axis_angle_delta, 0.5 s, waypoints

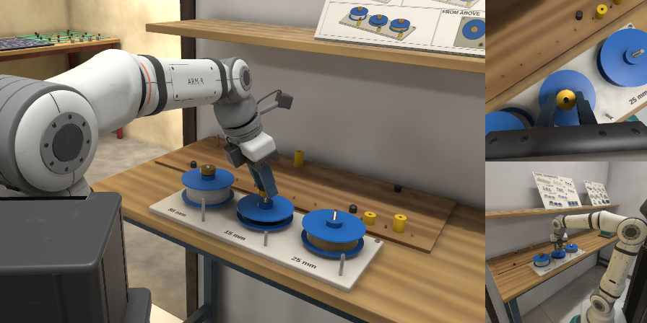R 354 -244 76, 15 -36 -92, -92 -38 0, 29. Base. Camera -397 -123 438, 92 -9 -38, -9 -100 3

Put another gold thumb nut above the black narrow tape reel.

position: 0.0 0.0 -0.8; rotation: 0.00 0.00 -1.00 0.3; gripper: 2.0
base: 0.0 0.0 0.0
